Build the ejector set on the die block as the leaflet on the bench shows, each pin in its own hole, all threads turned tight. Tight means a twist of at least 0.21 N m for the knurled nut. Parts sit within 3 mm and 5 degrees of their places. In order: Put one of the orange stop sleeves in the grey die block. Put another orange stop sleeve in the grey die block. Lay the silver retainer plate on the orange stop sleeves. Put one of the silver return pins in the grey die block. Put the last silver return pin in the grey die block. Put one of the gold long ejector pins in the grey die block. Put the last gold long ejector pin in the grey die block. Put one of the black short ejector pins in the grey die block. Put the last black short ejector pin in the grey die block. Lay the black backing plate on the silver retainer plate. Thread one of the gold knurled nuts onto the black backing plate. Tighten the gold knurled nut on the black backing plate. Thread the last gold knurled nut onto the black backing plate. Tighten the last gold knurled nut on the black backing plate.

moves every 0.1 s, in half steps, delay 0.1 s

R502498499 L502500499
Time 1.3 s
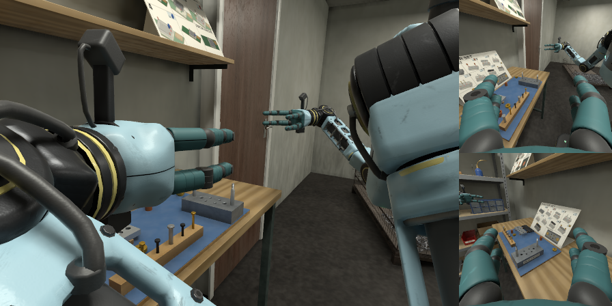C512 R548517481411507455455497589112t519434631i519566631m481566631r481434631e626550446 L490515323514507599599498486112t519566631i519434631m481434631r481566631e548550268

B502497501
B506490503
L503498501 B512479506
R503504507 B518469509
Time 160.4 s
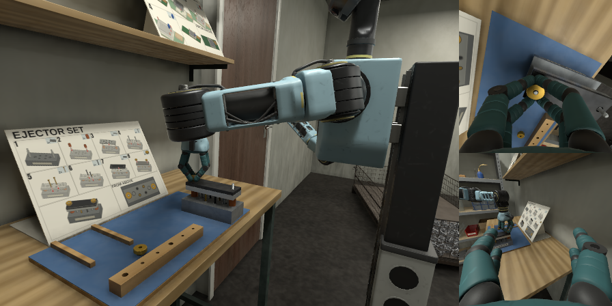C512 R532517547418507443443498582112t519434631i519566631m481566631r481434631e614550522 L481562451500600500599500483000t520505630i519492630m481491630r481509630e489508374

hold
hold
hold
L503496495500542500500
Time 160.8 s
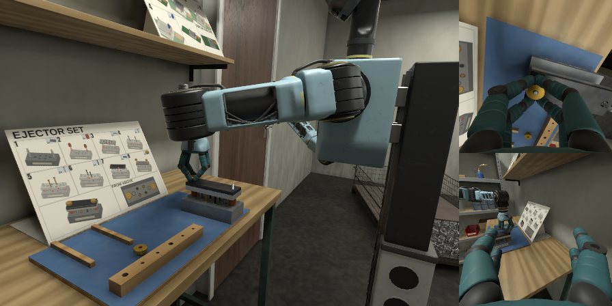C512 R532517547418507443443498582112t519434631i519566631m481566631r481434631e614550522 L481562451500600500598500479000t520505630i519492630m481491630r481509630e489508374

L503496495500584500500
L503496495500618500500
L503498495500632500500
L503498495500638500500
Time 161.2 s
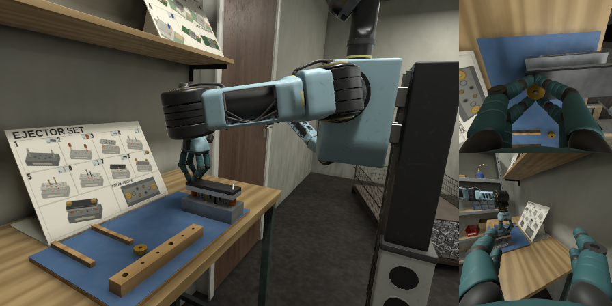C512 R532517547418507443443498582112t519434631i519566631m481566631r481434631e614550522 L481562451500600500580500440000t520504629i519492630m481491630r481509630e489507374

L503498495500632500500
L503496495500596500500
L503496497500556500500
L503496497
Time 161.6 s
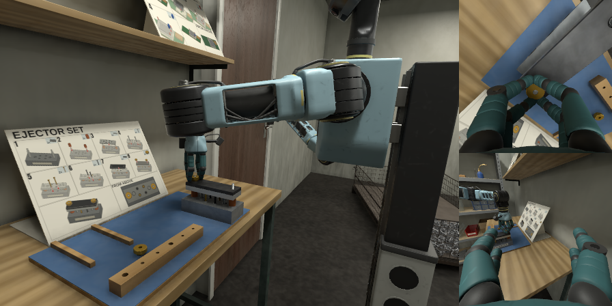C512 R532517547418507443443498582112t519434631i519566631m481566631r481434631e614550522 L481562451501600500528500404000t520503629i519490631m481495629r481508630e488506374

hold
hold
hold
L503498497
hold
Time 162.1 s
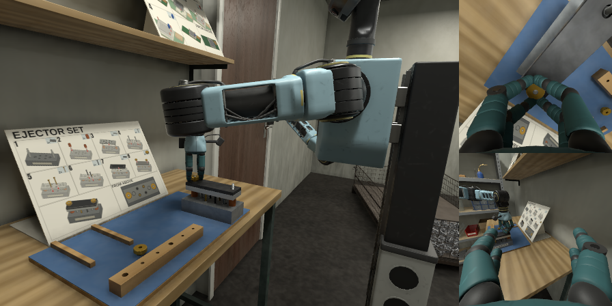C512 R532517547418507443443498582112t519434631i519566631m481566631r481434631e614550522 L481562451501600500521500402000t520503629i519490631m481496629r481507630e488506374

hold
hold
L503496497500496500500i500511496m500504498r500493497
L503496497500486500500t499501500i500508497m500501499r500496498
L503496497500450500500t499507501i500500499m500494501r500503500
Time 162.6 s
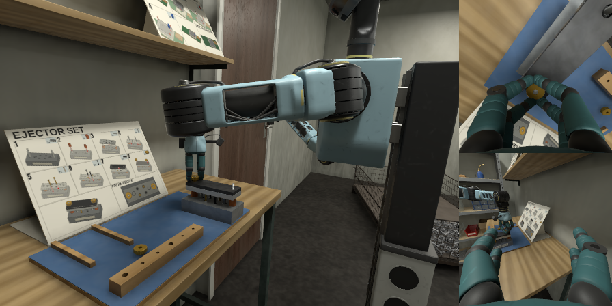C512 R532517547418507443443498582112t519434631i519566631m481566631r481434631e614550522 L481562451501600500522500403000t520503629i519491631m481496629r481507630e488506374

L503496495500410502500t499512502i500493500m500488502r500509501
L503496495500378502500t499512502i500492500m500488502r500511501
L503496497500364500500t499511502i500492501m500489502r500511502
L501498498500360500500t499505500i500496500m500495501r500505501
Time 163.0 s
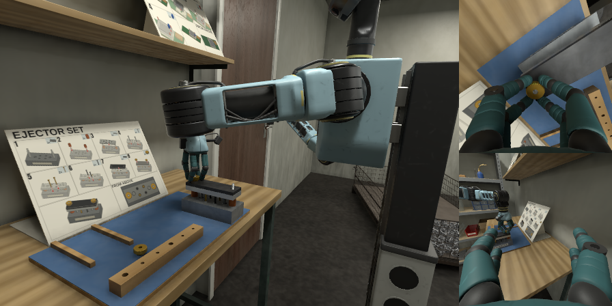C512 R532517547418507443443498582112t519434631i519566631m481566631r481434631e614550522 L481561451500600500557500418011t519514631i519486631m481487630r481513630e489506374

L500500498500358500500t499501500m500499500r500501500
L500500498500358500500t500499500r500499500
L501500498500358500500i500501500
L503500497500358500500
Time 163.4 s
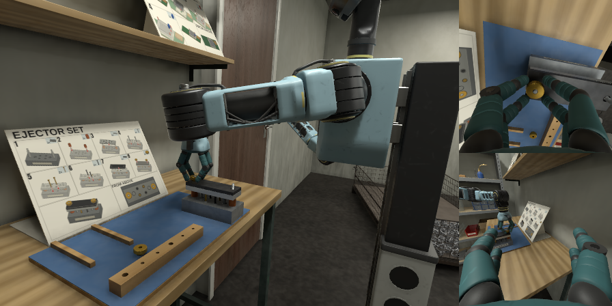C512 R532517547418507443443498582112t519434631i519566631m481566631r481434631e614550522 L481561451500600500598500481019t518518631i519482631m481482631r481518631e489508374

L501498498500358500500
L501498498500358500500
L501498498500360500500
L501500498502360500500
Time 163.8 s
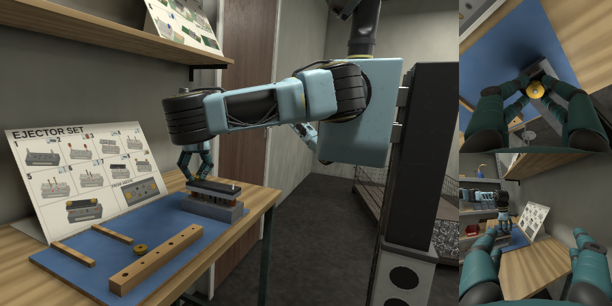C512 R533517547418507443443498582112t519434631i519566631m481566631r481434631e614550522 L481561451500600500577500564018t519517631i519483631m481482631r481517631e489510375

L501500498502360500500
L501500498500358500500
L501498498500358500500t500495500i500504500m500505500r500496500
L501500498500358500500
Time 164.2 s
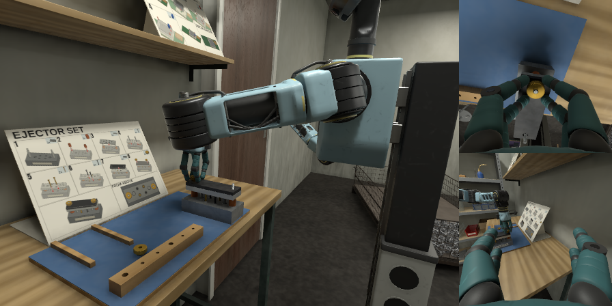C512 R532517547418507443443497582112t519434631i519566631m481566631r481434631e614550522 L481561451500600500510500600018t519517631i519483631m481483631r481517631e490512374

L501500498500366500500t500494500i500504500r500496500
L501498498500402500500t500494500i500504500m500505500r500496500
L501498498500444500500t500500499i500504500m500505500r500496500
Li500504500r500496500
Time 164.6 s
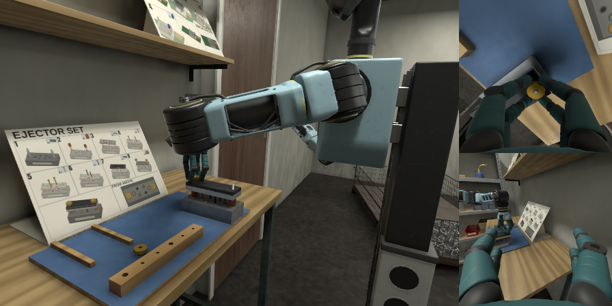C512 R532517547418507443443498582112t519434631i519566631m481566631r481434631e614550522 L481561451500600500450500586008t519511632i519488631m481488631r481513631e490513374

Li500505500r500501500
Li500505500m500499500
Li500505500m500499500
Lt500499500i500504499m500504499r500495499
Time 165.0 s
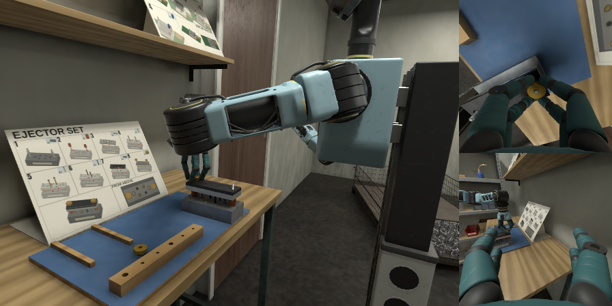C512 R533517547418507443443497582112t519434631i519566631m481566631r481434631e614550522 L481561450500600500441500581005t519513631i519492632m481489631r481512631e490514375

Lt500495499i500508496m500510497r500490497
Lt500494498i500510495m500511496r500489496
Li500509495m500509496
L501500498500518500500t500497499i500507497m500506497r500493497
L500500498500552500500
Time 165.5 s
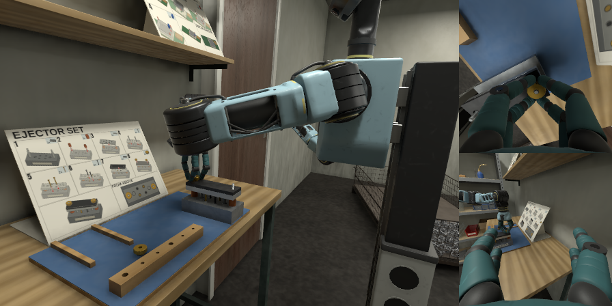C512 R532517547418507443443498582112t519434631i519566631m481566631r481434631e614550522 L481561450500600500441500581002t519511630i519493631m481493631r481510631e490514375

L500498498500582500500
L500498498500602500500m500506498
L501498498500610502500i500509496m500506498r500491497
L501498498500614502500t499498499m500506497
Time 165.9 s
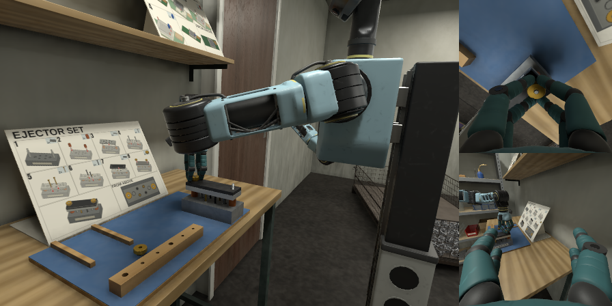C512 R533517547418507443443497582112t519434631i519566631m481566631r481434631e614550522 L481561450500600500481500598001t520508629i519491632m481496630r481510631e490512374

L502498500500596500500t499498499i500512495m500506497r500489496
L502498500500562500500
hold
hold
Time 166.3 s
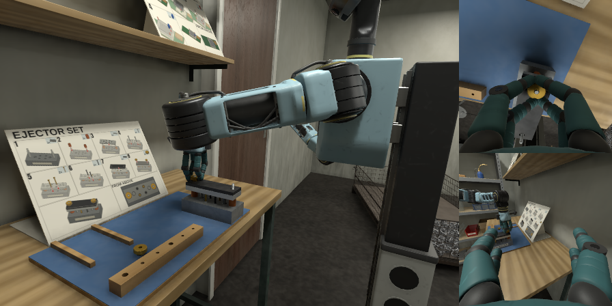C512 R532517547418507443443498582112t519434631i519566631m481566631r481434631e614550522 L481562450500600500526500597000t520506628i519492631m481499628r481508631e490511374

hold
hold
hold
L502496500500528500500
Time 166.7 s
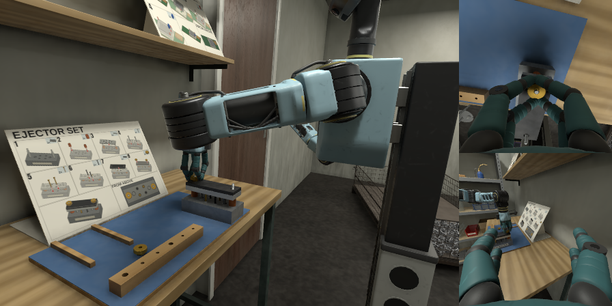C512 R532517547418507443443497582112t519434631i519566631m481566631r481434631e614550522 L481562450500600500530500595000t520506628i519492631m481499628r481508631e489511374

L502496500500552500500
L502496500500572500500
L502496500500576500500
L502496500500558500500
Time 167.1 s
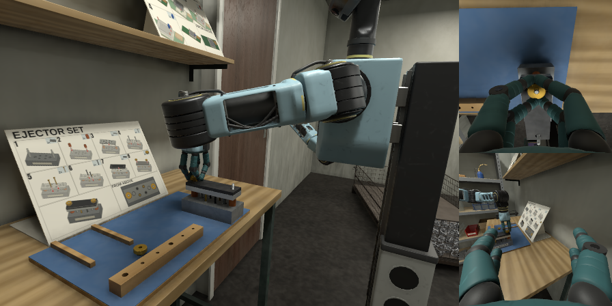C512 R532517547418507443443498582112t519434631i519566631m481566631r481434631e614550522 L481562450500600500554500584000t521505628i519492631m481500628r481509631e489511374

hold
L502498500500516500500
hold
hold
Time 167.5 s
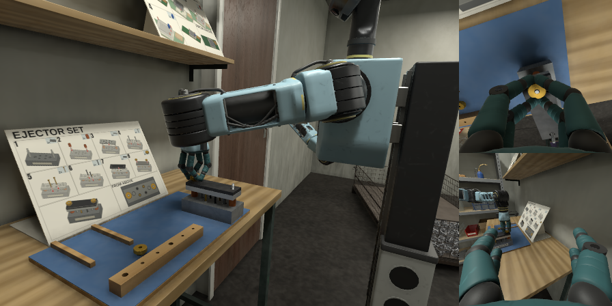C512 R532517547418507443443497582112t519434631i519566631m481566631r481434631e614550522 L481561450500600500570500572000t520506628i519492632m481499628r481510632e489510374

hold
L502498501502496500500t499500500
Lt498501503i500502500m500497503r500494500
L502498501502512500500
L502498501500530500500t498499502i500502499r500494499
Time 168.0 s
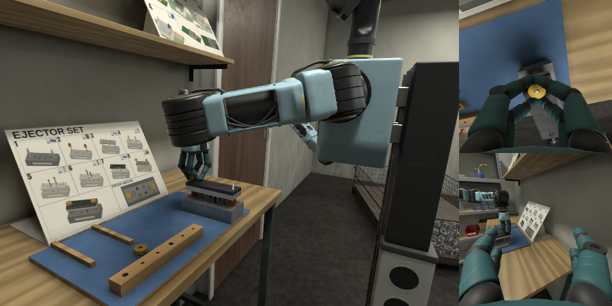C512 R532517547418507443443497582112t519434631i519566631m481566631r481434631e614550522 L481561450500600500569500572000t521506629i519491632m481498629r481510632e489510374

L500500502500532500500t498501500i500507497m500499500r500493497
Lt498499498i500513494m500504497r500488494
Lt498498498i500515493m500506497r500486493
Lt498497499i500516494m500507498r500484493
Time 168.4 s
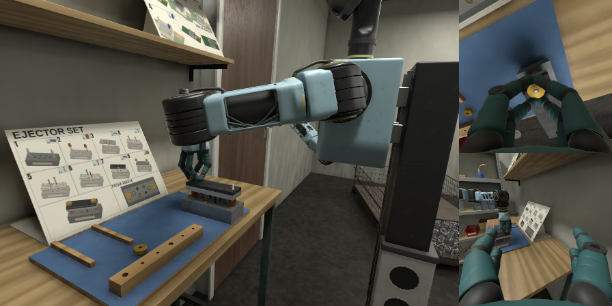C512 R533517547418507443443497582112t519434631i519566631m481566631r481434631e614550522 L481561451500600500578500562000t520503629i519490632m481499629r481510633e489510374

Lm500506498
hold
hold
L502500500500536500500
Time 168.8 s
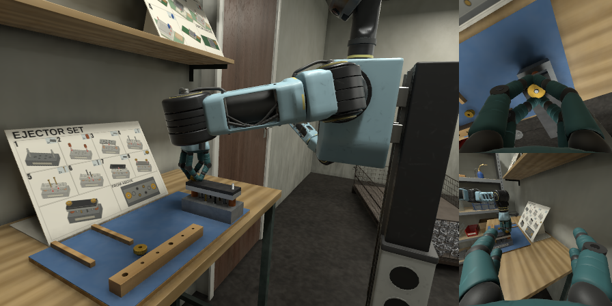C512 R532517547418507443443497582112t519434631i519566631m481566631r481434631e614550522 L481561451500600500579500561000t520503629i519491633m481500629r481510633e489509375

L502500500500570500500
L502500500500598500500
L502500500500610500500
L502500500500614500500
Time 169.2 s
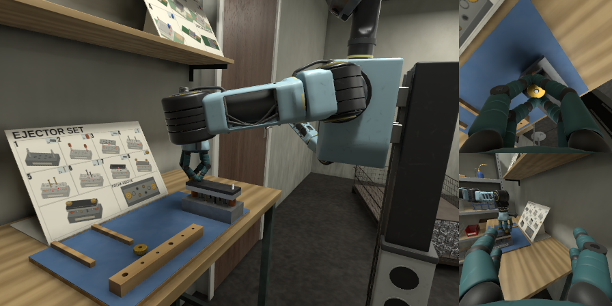C512 R532517547418507443443497582112t519434631i519566631m481566631r481434631e614550522 L481561451500600500595500530000t522501628i519491633m481502628r481509633e489509374

L502500500500610500500
L504500499500582500500
L504502499i500518492r500480492
hold
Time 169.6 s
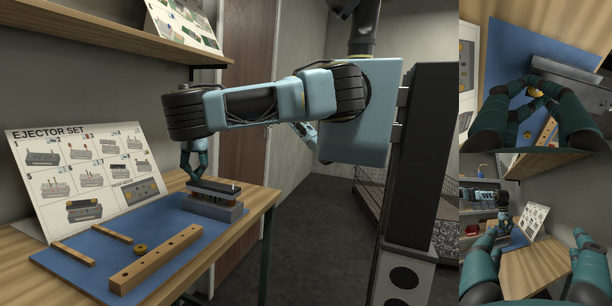C512 R532517547418507443443498582112t519434631i519566631m481566631r481434631e614550522 L481560451500600501597500475000t521496626i519489634m481505626r481513634e489507374

hold
hold
hold
L501508498498540500500m500502500
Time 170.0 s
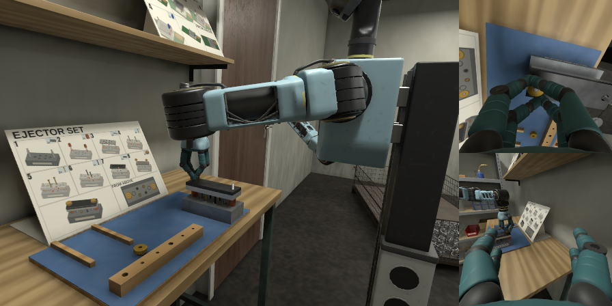C512 R533517547418507443443497582112t519434631i519566631m481566631r481434631e614550522 L481560451500600501596500472000t520497626i519490633m481504627r481510633e489507374

L503508497498580500500
L503508497498610500500
L503508495498622500500
L505508495498628499500
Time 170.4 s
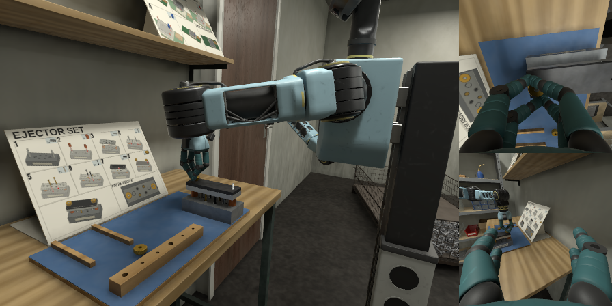C512 R533517547418507443443498582112t519434631i519566631m481566631r481434631e614550522 L481560451500600500577500436000t520497626i519490633m481506626r481513634e489507375

L501510496500622500500t499503502
L501510496500590498500
L500508494500552500500m500498501
hold
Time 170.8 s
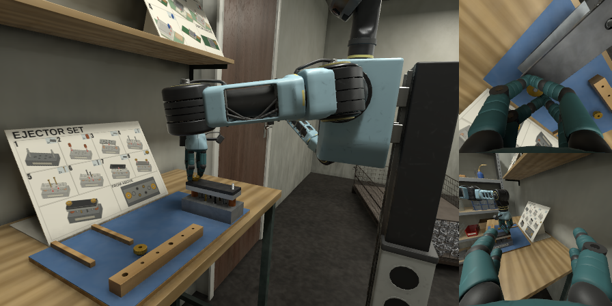C512 R533517547418507443443497582112t519434631i519566631m481566631r481434631e614550522 L481560451500600500528500404000t520497626i519490633m481507626r481514634e488505375

Lm500499501
hold
hold
L500500498
hold
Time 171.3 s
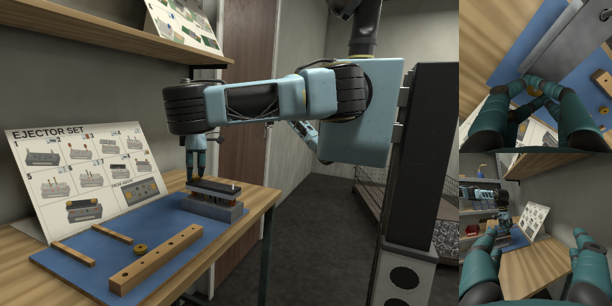C512 R533517547418507443443497582112t519434631i519566631m481566631r481434631e614550522 L481560451500600500522500402000t520498627i519489633m481506625r481514634e488505375

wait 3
L501500498
L501500498500500500500
Lr500482492
Lt499502501i500516493m500500499
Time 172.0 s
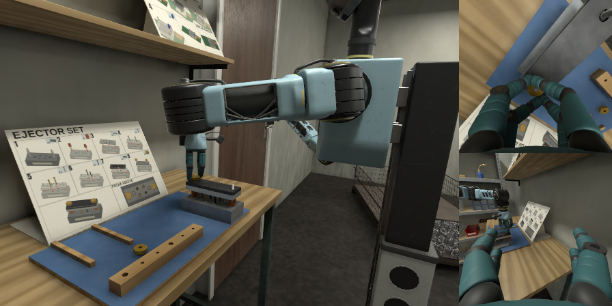C512 R532517547418507443443498582112t519434631i519566631m481566631r481434631e614550522 L481560451500600500522500402000t520499627i519490633m481505626r481513634e488505375

Lt499503501i500515493m500499500r500483492
L501504496500496500500t499507502i500510495m500494501r500489494
L501510496500486500500t499515503i500499497m500484503r500500497
L501510496500450500500t499520504i500491498m500477504r500507498
L501508496500412500500t499521505i500491499m500475506r500508499
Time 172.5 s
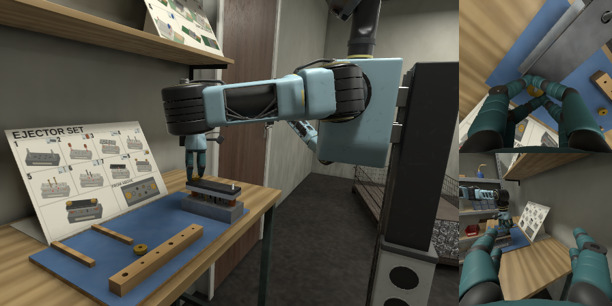C512 R533517547418507443443497582112t519434631i519566631m481566631r481434631e614550522 L481560451500600500527500404000t520501625i519489632m481502624r481513632e488505375

L501508496500382500500t499521506i500492500m500476506r500506500
L500506498500366500500t499509503i500497500m500482505r500502500
L500500498500360500500t500500501m500495502
L501498498500358500500t500496499i500501499m500503500
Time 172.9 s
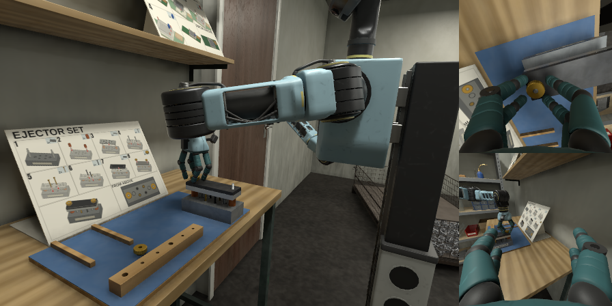C512 R532517547418507443443498582112t519434631i519566631m481566631r481434631e614550522 L481561451500600500584500446025t518522632i519481632m481476631r481519632e489507375

L503498497500358500500t500496499m500506499
L501498498500358500500t500495500i500505500r500494500
L501500498500358500500m500504500r500493499
L501500498500366500500t500496500i500504500m500504500r500493499
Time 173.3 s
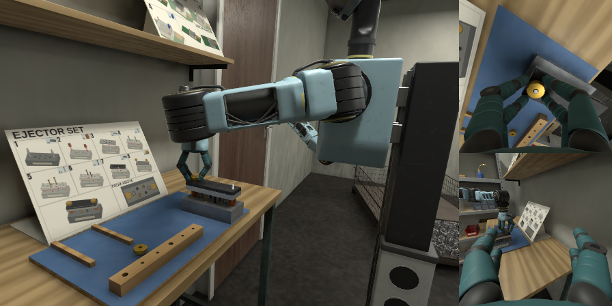C512 R533517547418507443443498582112t519434631i519566631m481566631r481434631e614550522 L481561451500600500598500521015t518516631i519484631m481482631r481515632e489509375

L501500498500402500500t500495500i500505500m500504500r500493499
L501500498500444502500t500495500i500506500m500504500r500494500
Lt501500500m500504500r500495500
Lt500501500i500501500m500504501r500495500
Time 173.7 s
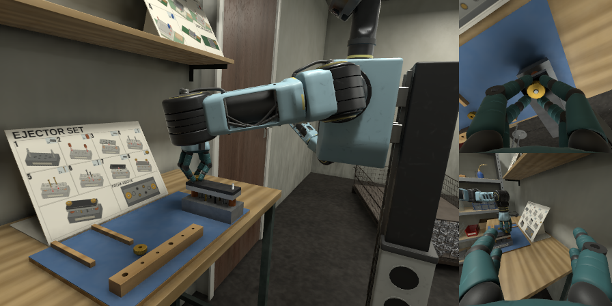C512 R533517547418507443443497582112t519434631i519566631m481566631r481434631e614550522 L481561451500600500580500560008t519513632i519489632m481486631r481509632e489510375

Lm500504500r500495499
Lm500505500r500495499
Lm500506500
hold
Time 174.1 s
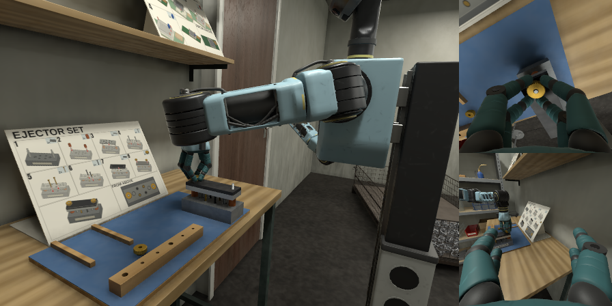C512 R533517547418507443443497582112t519434631i519566631m481566631r481434631e614550522 L481561451500600500580500560010t519514632i519488632m481490631r481508632e489510375

L500500498502506500500t500498499i500503499m500501499
L500500498502536500500t500495498i500508497m500505497r500492496
L500500498500570500500t500492497i500512495m500509495r500487494
L500498498500596500500t500491496i500515493m500512494r500484492
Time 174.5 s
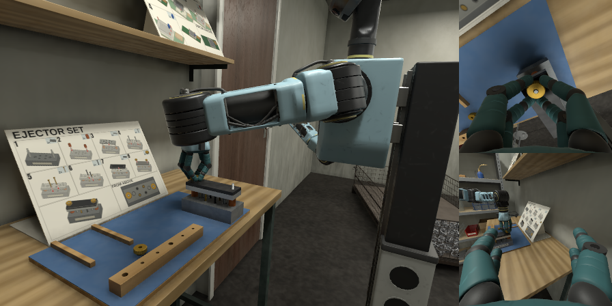C512 R532517547418507443443498582112t519434631i519566631m481566631r481434631e614550522 L481561451500600500588500547006t519512631i519489631m481494630r481507631e489509375

L500498498500608500500t500493497m500510495
L500498498500612500500t499494498i500513494m500510495r500485493
L501498498500608500500
L503496497500578500500m500507497
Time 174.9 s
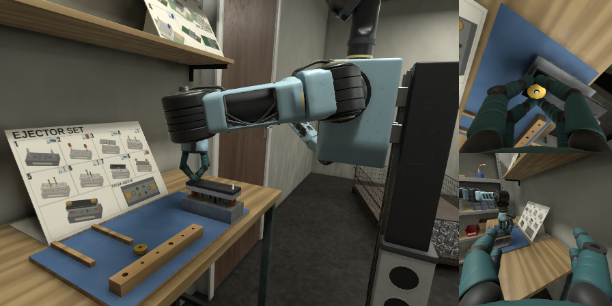C512 R532517547418507443443498582112t519434631i519566631m481566631r481434631e614550522 L481562451500600500600500498000t520506629i519491630m481498628r481506631e489509375

L503496497500546500500
Lt498499499i500513494m500506497r500483492
hold
hold
